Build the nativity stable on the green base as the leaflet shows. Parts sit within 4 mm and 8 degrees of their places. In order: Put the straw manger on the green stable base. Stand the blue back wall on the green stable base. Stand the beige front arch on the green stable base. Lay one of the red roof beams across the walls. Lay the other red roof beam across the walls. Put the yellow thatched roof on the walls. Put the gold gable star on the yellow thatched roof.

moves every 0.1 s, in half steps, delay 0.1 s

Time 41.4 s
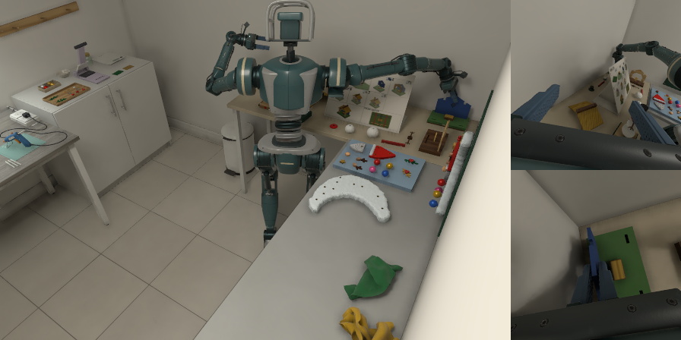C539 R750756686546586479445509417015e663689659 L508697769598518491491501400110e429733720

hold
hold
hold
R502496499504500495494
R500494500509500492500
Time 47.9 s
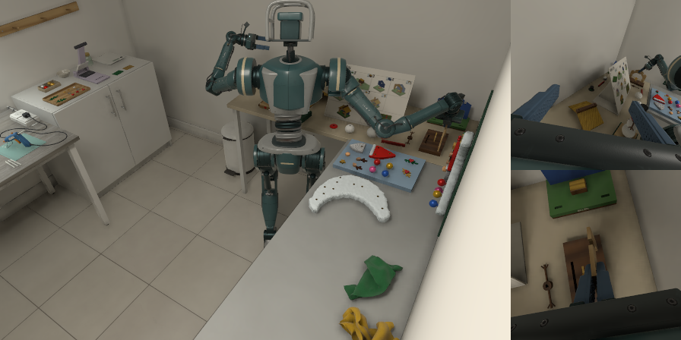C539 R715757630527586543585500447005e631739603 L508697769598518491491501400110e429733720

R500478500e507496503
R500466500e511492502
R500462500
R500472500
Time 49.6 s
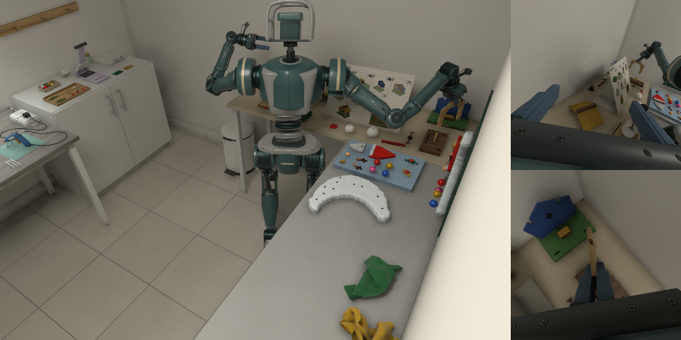C539 R724732643545588517545495411005e644729610 L508696768598518491491501400110e429733720

R542492573494560499500
R540504574496560498500
R540514574495560496500
R536530567493560497500
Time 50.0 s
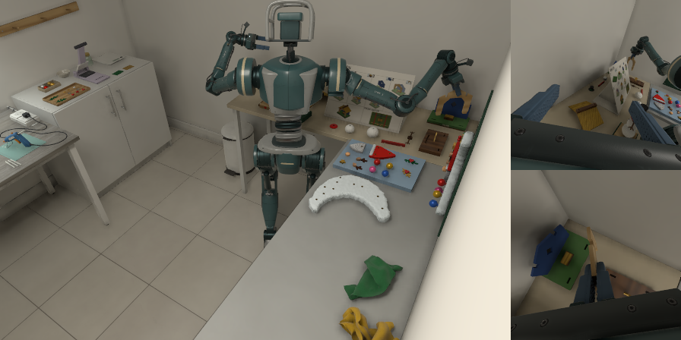C539 R733730658547588493503490401005e655719621 L508697768598518491491501400110e429733720

R532544562494558499500
R527554554496556498500
R521558544497550499500
R513558527499536498500
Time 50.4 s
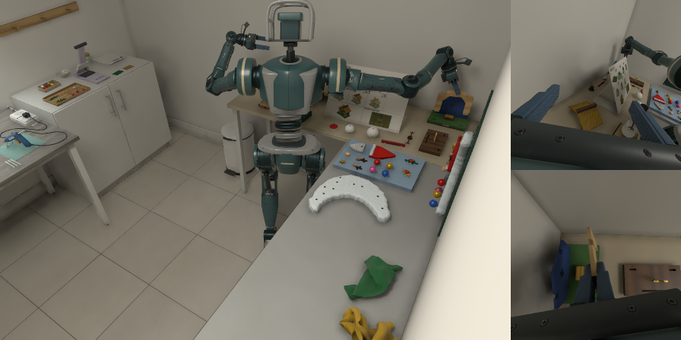C539 R740738671541586469462486409005e663702638 L508697769598518491491501400110e429733720

R510554515500522500500
R503550505
R499540503
R498524501e499496506
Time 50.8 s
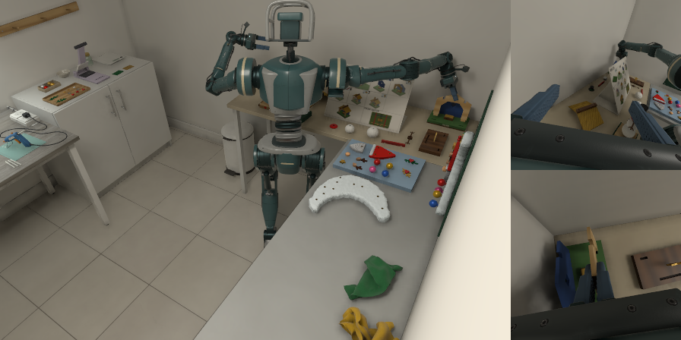C539 R742749675535585461445485418005e664692651 L508697769598518491491501400110e429733720

hold
hold
R499500498500500500500
hold
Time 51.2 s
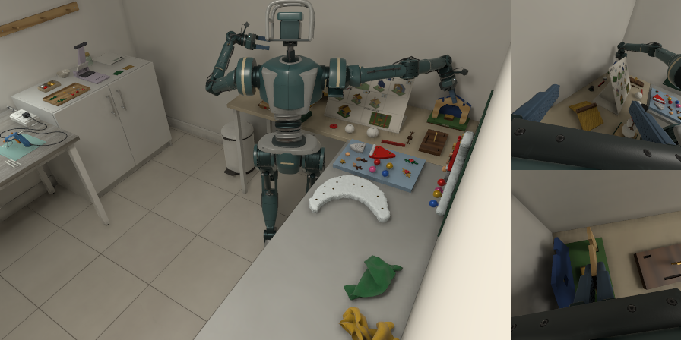C539 R742752675535586462446485417005e664691652 L508697769598518491491501400110e429733720

hold
R498506497
R497512495
R497514495
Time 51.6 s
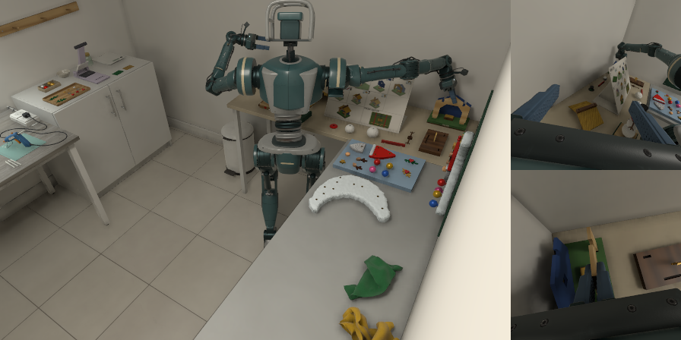C539 R742753675535586462446485417005e664692651 L508697769598518491491501400110e429733720

R499510498
R500506500
R501506502
hold
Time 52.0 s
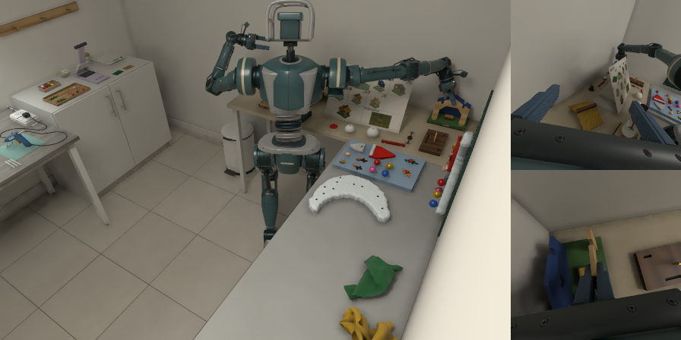C539 R742755674535586462446485417005e664692651 L508696769598518491491501400110e429733720

R502506503
hold
R502506503
hold
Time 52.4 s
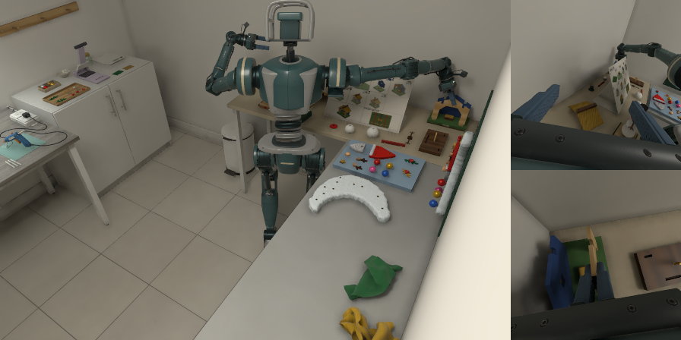C539 R742755675535586462446485417005e664692652 L508697768598518491491501400110e429733720

R502506499503500498500
R496508490510500494500
R490512485515500490500
R489516486517500489500e494576419
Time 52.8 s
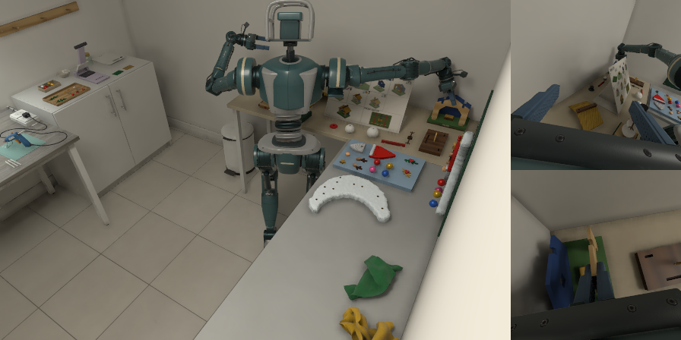C539 R742755674536586464446487417005e664693649 L508697769598518491491501400110e429733720

R490520488515502490500e486582438
R494522490511502495500e488564463
R497524495508502497500e492534479
R498524497
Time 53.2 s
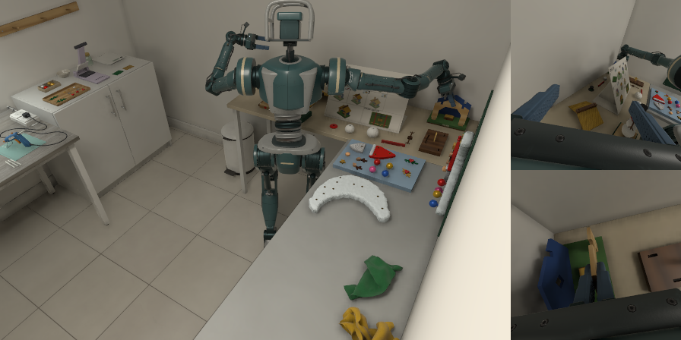C539 R740755671542586472445499416005e662707636 L508696768598518491491501400110e429733720

hold
hold
R499508498
R500498500500500504500
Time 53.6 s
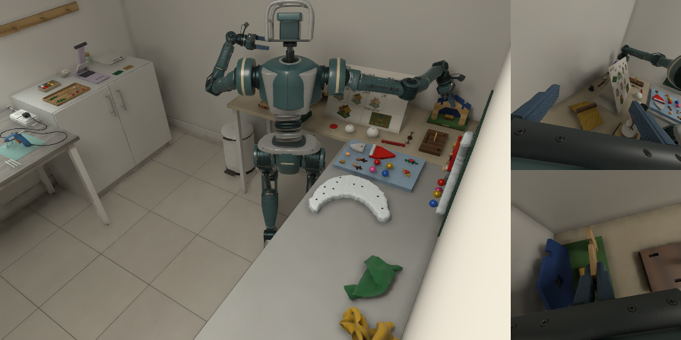C539 R740755671543586472445500416005e662708635 L508697768598518491491501400110e429733720

R504496507491500508500
R509496514480500513500
R510496512479502511500e511394592
R509498506e503440564
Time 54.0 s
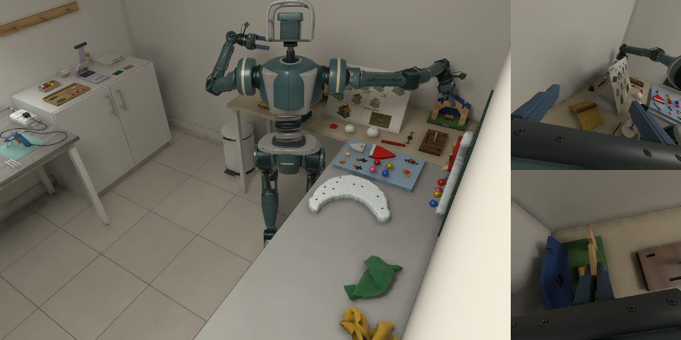C539 R741755673538586464445490417005e663699642 L508696768598518491491501400110e429733720

R500508504e501482528
R501508502501500502500e501498509
R499504503
R501504502
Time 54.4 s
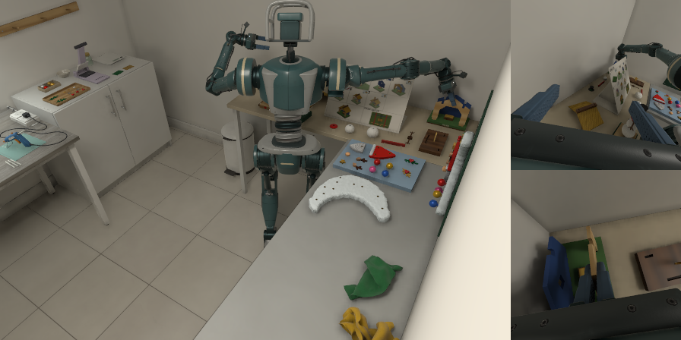C539 R742755674536585462445486418005e664691651 L508696768598518491491501400110e429734720

R501504502
R502504503
hold
R501504502503500498500
